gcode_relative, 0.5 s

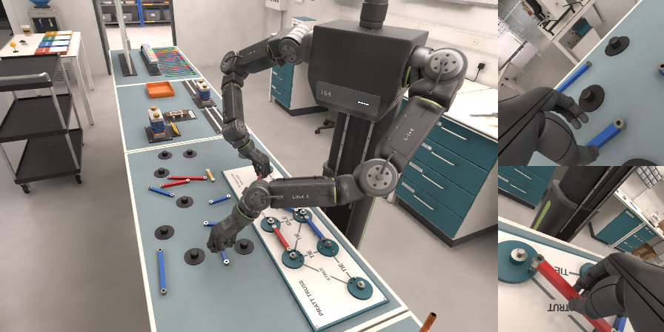R 182 -251 54, 0 0 -100, -48 88 0, 6, tips 14 34 105, 18 54 107, 2 52 106, -9 34 55, -18 33 50. L 529 -116 44, 0 0 -100, -85 53 0, 30, tips 13 -18 104, 19 -61 105, 5 -61 105, -8 -34 56, -18 -33 50. Base. Camera 980 321 737, -66 -51 -55, -63 77 3

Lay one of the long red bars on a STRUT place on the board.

T1 G91 G1 X-0.1 Y-1.0 Z-1.1 A0.3 B0.1 C-0.2 S0.0
